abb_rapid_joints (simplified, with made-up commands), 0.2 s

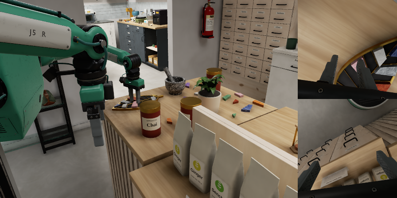R joints -13 126 24 132 122 -73 49, 393 -311 289, 0 0 -100, 0 100 0, 110. L joints 82 59 -93 111 -97 83 -87, 531 302 76, -1 1 -100, -64 76 1, 37. Torso joints 706. Base. Camera 450 -820 581, 13 90 -41, 99 -16 -5
T_ROB_R: MoveAbsJ [-12.9,126.2,24.1,131.9,122.1,-72.7,48.8], v10, fine, tool0;
T_ROB_R: g_MoveTo 110.0;
T_ROB_L: MoveAbsJ [82.5,58.7,-92.9,111.2,-97.0,83.4,-86.8], v10, fine, tool0;
T_ROB_L: g_MoveTo 36.7;
Set_torso [705.6];
Set_base [0.0,0.0,0.0];

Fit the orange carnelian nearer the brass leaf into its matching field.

T_ROB_R: MoveAbsJ [-12.8,126.1,24.1,132.0,122.1,-72.7,48.8], v10, fine, tool0;
T_ROB_L: MoveAbsJ [82.3,50.2,-91.5,103.6,-96.5,84.2,-75.1], v300, fine, tool0;
Set_base [-0.1,0.0,0.0];
